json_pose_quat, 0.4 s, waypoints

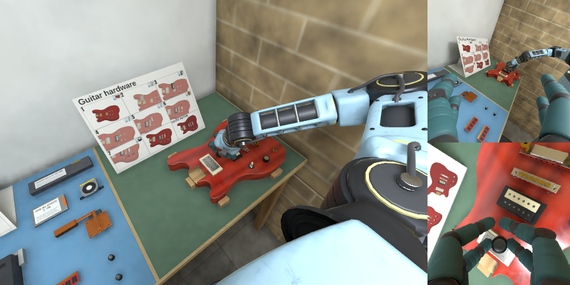R 450 -346 112, 45 -13 -88, -81 -48 -34, 4, tips 19 -12 128, 19 8 127, -19 18 131, -19 -17 131. L 352 363 359, 36 -92 -14, -85 -38 37, 112, tips 19 66 131, 19 -66 131, -19 -66 131, -19 66 131. Base. Head -38 49. Camera 113 -47 661, 52 -40 -75, -61 -79 0
{"right": {"position": [0.450, -0.346, 0.112], "rotation": [0.066, -0.828, 0.506, -0.231], "gripper": 0.004, "thumb": [0.019, -0.012, 0.128], "index": [0.019, 0.008, 0.127], "middle": [-0.019, 0.018, 0.131], "ring": [-0.019, -0.017, 0.131]}, "left": {"position": [0.352, 0.363, 0.359], "rotation": [0.468, 0.692, -0.301, 0.460], "gripper": 0.112, "thumb": [0.019, 0.066, 0.131], "index": [0.019, -0.066, 0.131], "middle": [-0.019, -0.066, 0.131], "ring": [-0.019, 0.066, 0.131]}, "base": [0.000, 0.000, 0.000], "head": [-0.657, 0.854]}

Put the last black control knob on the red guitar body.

{"right": {"position": [0.380, -0.510, 0.108], "rotation": [-0.110, -0.787, 0.570, -0.208], "thumb": [0.018, -0.012, 0.128], "index": [0.019, 0.007, 0.127], "middle": [-0.019, 0.007, 0.127], "ring": [-0.019, -0.005, 0.126]}, "left": {"position": [0.352, 0.362, 0.359]}}
